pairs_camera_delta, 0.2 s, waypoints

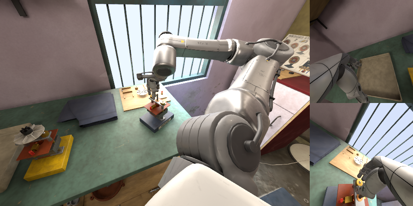R -13 -43 597, -1 77 64, -25 -62 74, 24, tips 15 31 134, 26 71 136, 7 70 135, -11 44 71. L -601 98 229, 0 78 62, 81 37 -46, 104, tips 9 10 133, 25 -112 135, 6 -113 135, -11 -113 131. Base. Head -54 38. Camera 496, 0 -78 -62

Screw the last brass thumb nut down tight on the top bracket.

R: position x=+1 y=+1 z=+1 rotation rx=-0.1 ry=+0.1 rz=+0.6 grip=-9 thumb thumb_x=+1 thumb_y=+5 thumb_z=+0 index index_x=+0 index_y=-7 index_z=+0 middle middle_x=+0 middle_y=-5 middle_z=+0 ring ring_x=+0 ring_y=+0 ring_z=-1 | L: position x=+1 y=+0 z=+0 rotation rx=+0.1 ry=-0.1 rz=+0.0
